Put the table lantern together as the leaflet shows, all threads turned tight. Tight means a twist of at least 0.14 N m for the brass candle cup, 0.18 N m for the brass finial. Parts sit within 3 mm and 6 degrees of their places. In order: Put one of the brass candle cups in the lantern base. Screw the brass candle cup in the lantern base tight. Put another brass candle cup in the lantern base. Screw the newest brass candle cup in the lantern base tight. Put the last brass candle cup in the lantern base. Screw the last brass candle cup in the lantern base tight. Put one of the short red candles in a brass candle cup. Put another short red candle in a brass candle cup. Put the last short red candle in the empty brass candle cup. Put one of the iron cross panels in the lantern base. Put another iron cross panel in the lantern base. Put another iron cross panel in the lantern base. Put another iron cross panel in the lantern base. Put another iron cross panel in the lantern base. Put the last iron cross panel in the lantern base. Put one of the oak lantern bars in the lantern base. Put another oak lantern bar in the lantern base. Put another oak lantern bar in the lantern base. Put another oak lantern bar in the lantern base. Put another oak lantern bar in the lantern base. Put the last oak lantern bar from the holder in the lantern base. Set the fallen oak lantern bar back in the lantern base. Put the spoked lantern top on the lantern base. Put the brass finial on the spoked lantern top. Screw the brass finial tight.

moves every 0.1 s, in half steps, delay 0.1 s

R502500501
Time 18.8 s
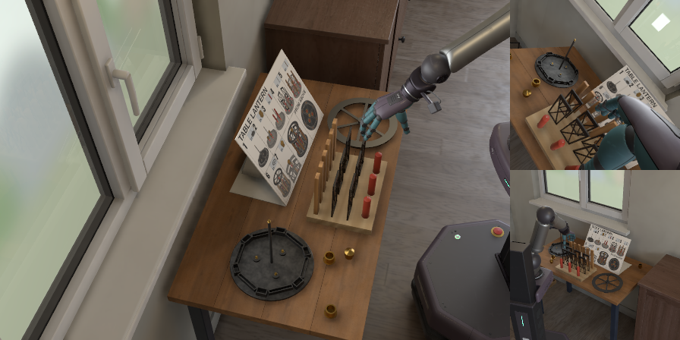C550 R576832560500600500401500489096t515488623i521606624m504606625r487607622l472604602e674730580

hold
Ri501500500r500489501l500498501
Ri502500500m501500500r500458494l502476507
Ri502500500m502500500r502437467l506446496
Rm502500500r503451448l507440468
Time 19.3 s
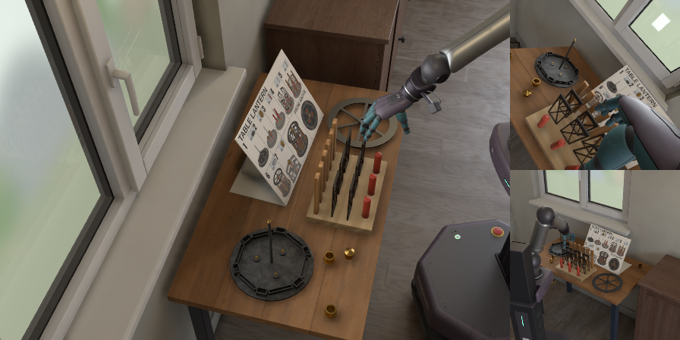C550 R576832560500600500401500489096t515488623i523605624m505606625r487575620l473588608e674730580

Rl505463455
Rl501490466
Rl500500486
Rr500500498l500502495
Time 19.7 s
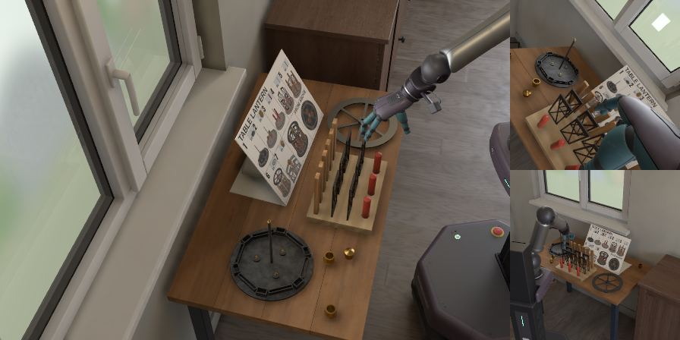C550 R576832560500600500401500489096t515488623i523606624m506606625r490540571l478538564e674730580

Rr500501496l500501497 B503498495
B511493483
Rr500500498 B522485466
Rr500500499 B532478451
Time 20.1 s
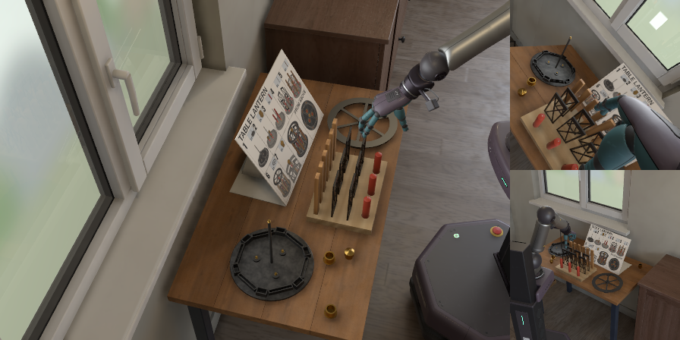C550 R574832565500600500400500492096t515488623i523606624m506606625r490540567l478539560e673730581

R494502504 B539472440
B543469433
B543468431
B541470433
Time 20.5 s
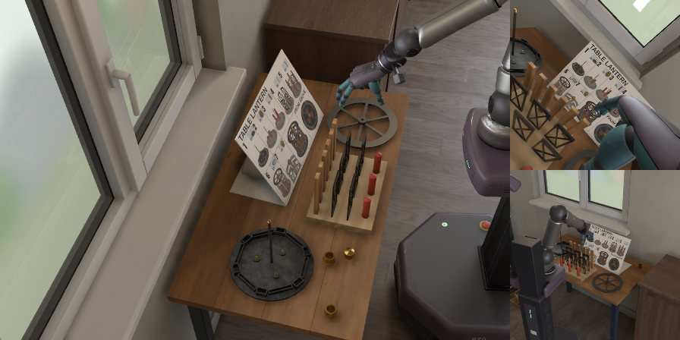C550 R560832597500600500401500510096t515488623i523606624m506606625r490540566l478539560e662730594

B536474441
B529480453
B520486468
B509494485
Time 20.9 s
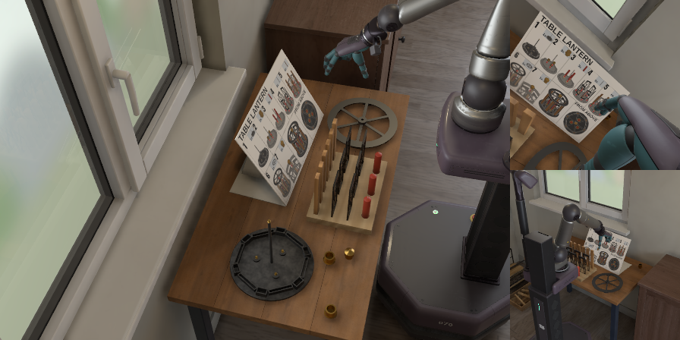C550 R554832627500600500403500526096t515488623i523606624m506606625r490540566l478539560e654730608

hold
hold
hold
hold
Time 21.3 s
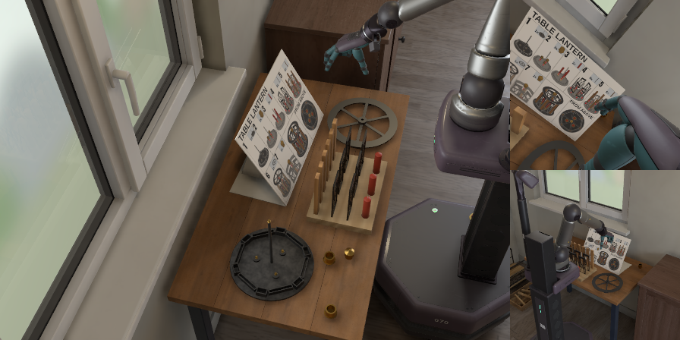C550 R555832628500600500404500527096t515488623i523606624m506606625r490540566l478539560e653730610

hold
hold
hold
hold
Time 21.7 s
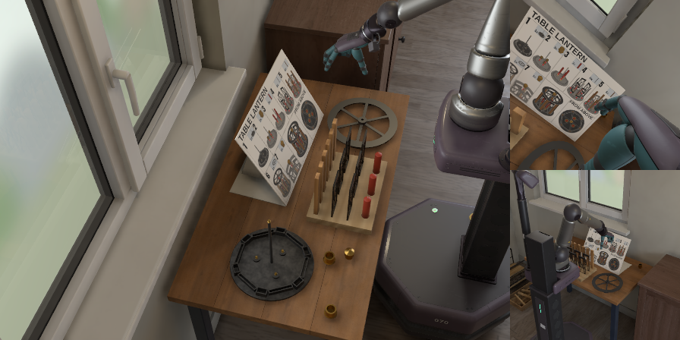C550 R554832629500600500404500527096t515488623i523606624m506606625r490540566l478539560e653730610

R502508501e500508500
R500520500e500522500
R501536498e500536500
R501546498e498546499
R503558499e493550502
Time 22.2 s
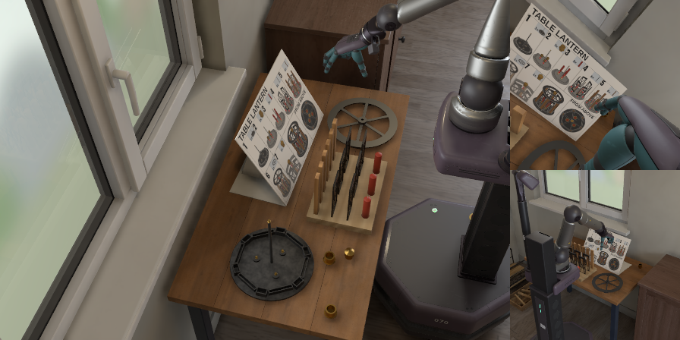C550 R554835629500600500404500527096t515488623i523606624m506606625r490540566l478539560e652733610

R502560501e493550502
R500558500e493550502
R500550500e498550499
R500548500e500550500
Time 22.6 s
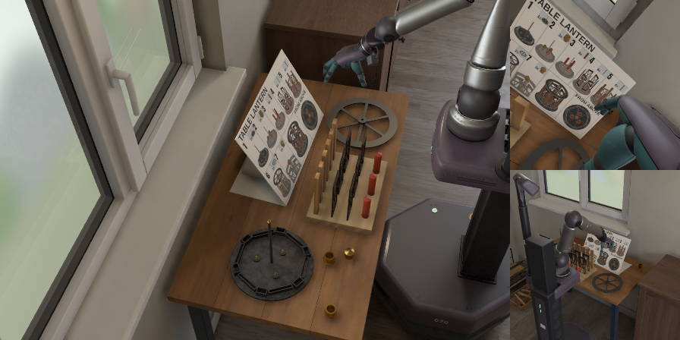C550 R554846629500600500404500527096t515488623i523606624m506606625r490540566l478539560e651741611

R502548501e500550500
R502548501e500550500
R503550499e500550500
R501550498e500550500
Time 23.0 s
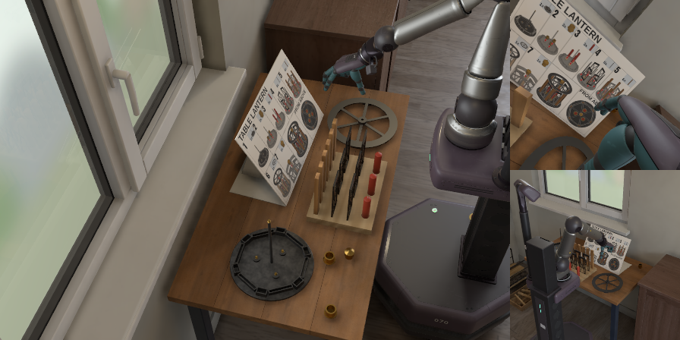C550 R554854629500600500404500527096t515488623i523606624m506606625r490540566l478539560e651750611

R501550498e500550500
R500548500e500550500
R502546501e503550499
R502548501e500550500
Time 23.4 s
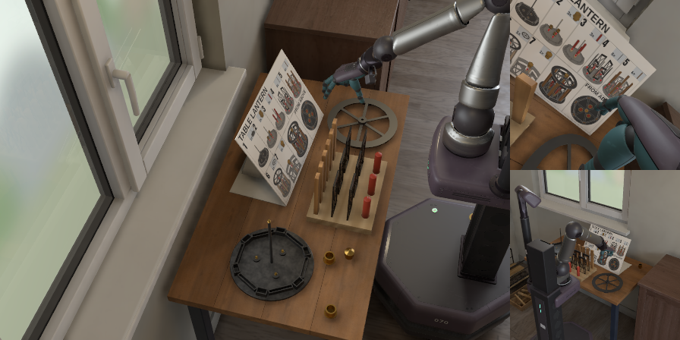C550 R554863629500600500404500527096t515488623i523606624m506606625r490540566l478539560e651759611

R502548501e501550498
R500548500e500550500
R500544500e504550500
R500536500e509550499
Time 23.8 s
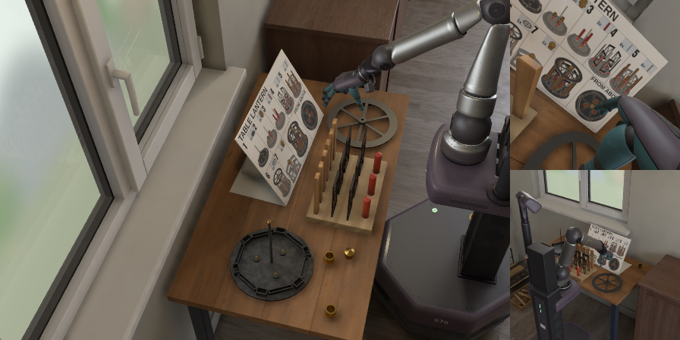C550 R554872629500600500404500527096t515488623i523606624m506606625r490540566l478539560e651768611

R503524499e509536499
R503510499e505518498
hold
R500500500
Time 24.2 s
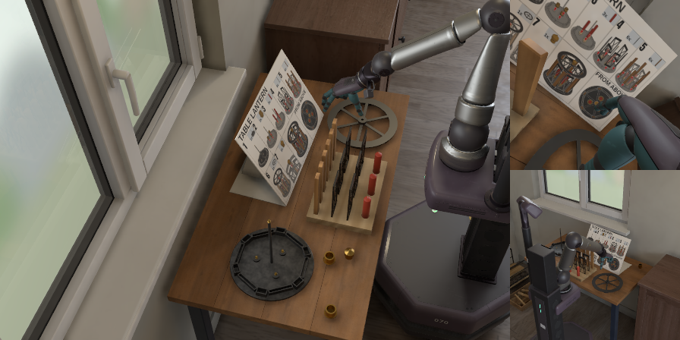C550 R554877629500600500404500527096t515488623i523606624m506606625r490540566l478539560e653775610

hold
hold
hold
R500490506t500510501i500486501m500489500
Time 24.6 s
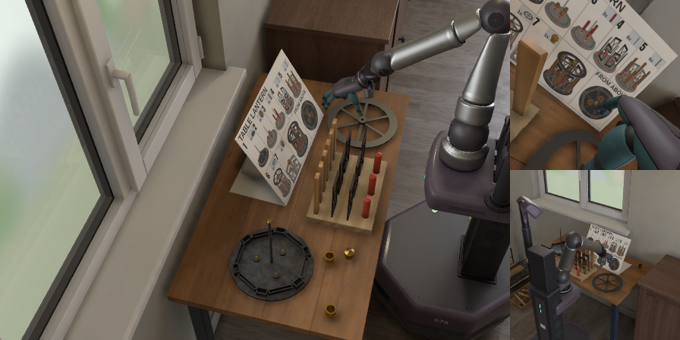C550 R554877629500600500404500527096t515488623i523606624m506606625r490540566l478539560e652774610

R498482516497500501500t500512501i500485501m500488500
R492478544495500502500t500514501i500488500m500488500
R486482572492502503500t500512500i501489500m500488500
R476488596490502503500t500512500i501490500m500488500
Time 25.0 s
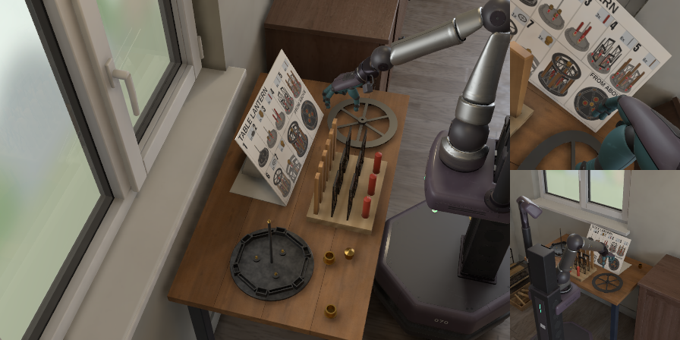C550 R553874633499600498404500527074t515502624i523590625m506593625r490540566l478539560e654776613

R470494608489502502500t500505500i500495500m500490500
R462500612489502502500t500504500i500497500m500495500
R454502609488502504500t500501500i500499500m500499500
R446502602490502505500t500508500i500495500m500497500r500500499l501500499e470572589
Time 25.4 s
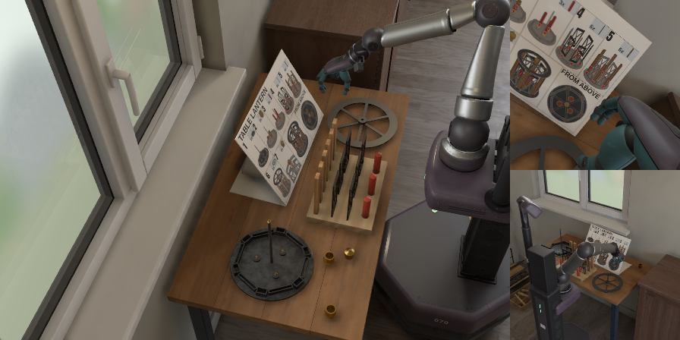C550 R547873652498600491404501529056t515510624i524581625m506581625r490540566l478539560e655786630

R438500596490502505500t500503500i500499500m500499500r500500499e460574583
R428500588490502505500t500506499i500497499m500496499e444570573
R417500582490502505500t500499500i500502500m500501500r500500501e431570564
R405506575490502505500t500498500m500501500e415572555
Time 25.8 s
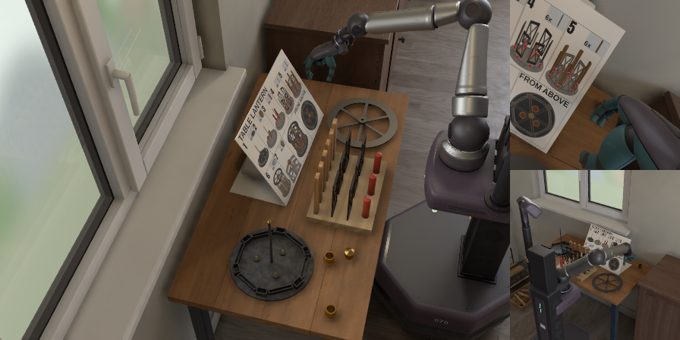C550 R536873668495599484404500530047t515516624i524578625m506579625r490540566l479539559e649798646

R395516569490504503500e400580550
R379538565490504503500
R372560561492502503500
R383578548494502504500
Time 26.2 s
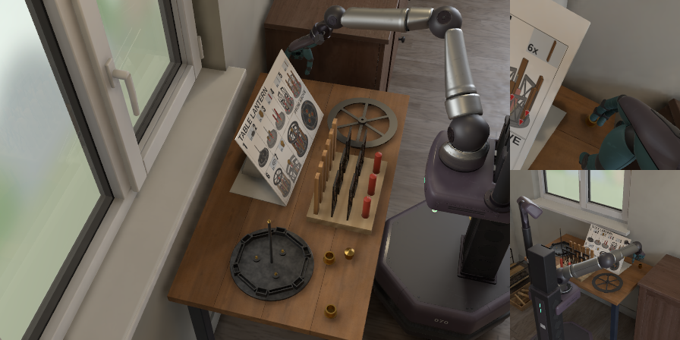C550 R516877681494597477405501531052t515514624i524581625m506580625r490540566l479539559e632813655

R408582534
R441562520
R468540511
R486516503
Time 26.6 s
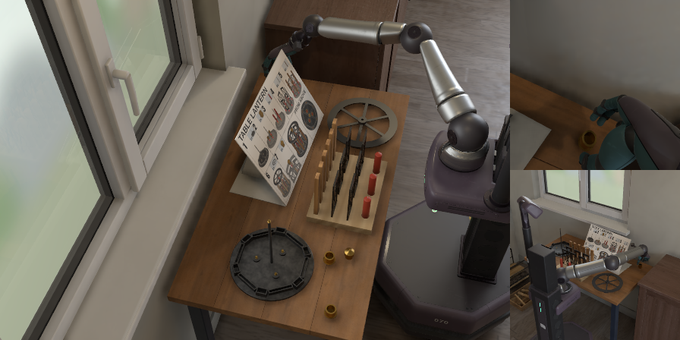C550 R501890687492596475405501531052t515514624i524581625m506580625r490540566l479539559e613829657

hold
hold
hold
hold
hold
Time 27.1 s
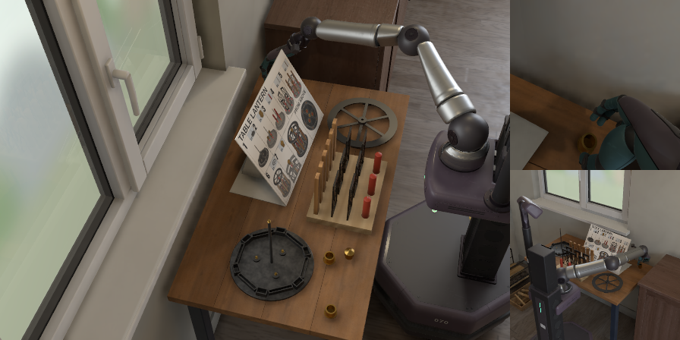C550 R499892687492597475405500532052t515514624i524581625m506580625r490540566l479539559e611831657

hold
R503496497
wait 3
R502504501t500505500i500495500m500495500
R501510503
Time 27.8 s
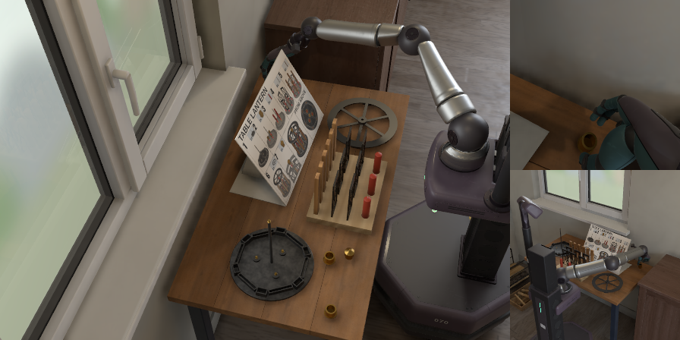C550 R500892687492597475405500532052t515514624i524580625m506580625r490540566l479539559e611830657

R501522503t500505500i500495500m500495500
R500528500t500504500i500495500m500495500
R501526498t500504500i500495500m500495500
R501520498t500504500i500494500m500495500
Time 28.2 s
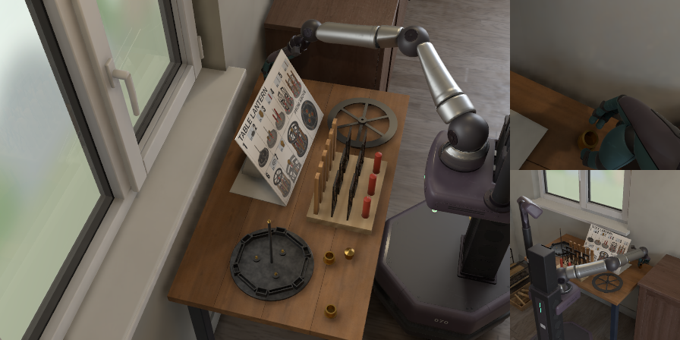C550 R500896688492597475405500532038t515520624i524573626m506573625r490540566l479539559e611832658

R503512499t500504500i500494500m500495500
Rt500504500i500494500m500495500
Rt500504500i500494500m500495500
R501498498t500504500i500494500m500495500
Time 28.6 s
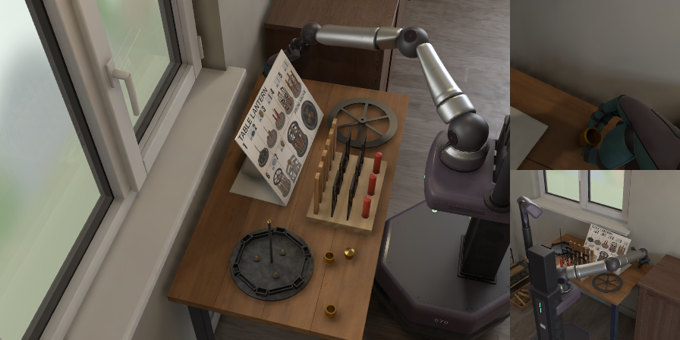C550 R500898688492597475405500532027t515524624i524566626m506567625r490540566l479539559e611833658

Rt499500500i500499500m501500500
Rt500506499i499497499m500498499r500500499
Rt501512497i499495498m500496498r500500497l500500498
Rt502515496i499493498m499493497
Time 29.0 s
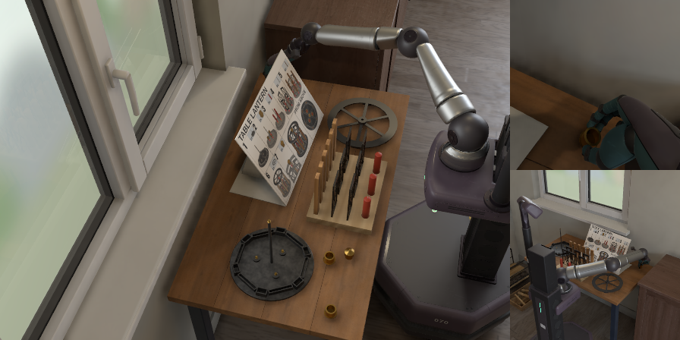C550 R500898687492597475405500532025t515525625i524564626m506565625r490540566l479539559e610833658

R501492498i499493498r500500497l501500497
R503484499t501514497i499492498m500492498r500500497
R512462496r500500497l501500498e515484501
R526440493r500500497l500500498
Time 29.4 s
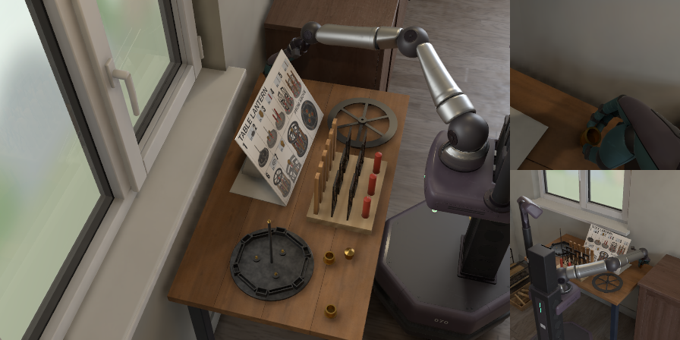C550 R500897687492597475405500532023t515526624i524563626m506565625r490540562l480539556e610833658

R546416485
R563402481t502515496r500500497l500500498
R561396480
R551394483
